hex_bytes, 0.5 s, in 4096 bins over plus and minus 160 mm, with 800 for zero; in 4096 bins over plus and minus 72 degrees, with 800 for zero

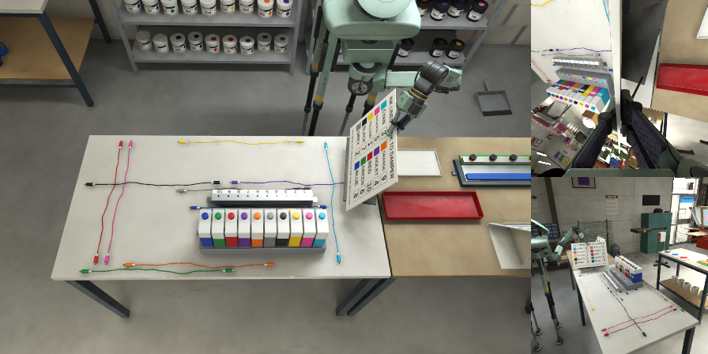R 495 1117 856, -42 80 -43, 91 40 -15, 4. Base. Camera 1434, 2 86 51, 100 -3 0

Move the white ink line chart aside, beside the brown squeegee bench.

42C93998778478E722FFF800800800
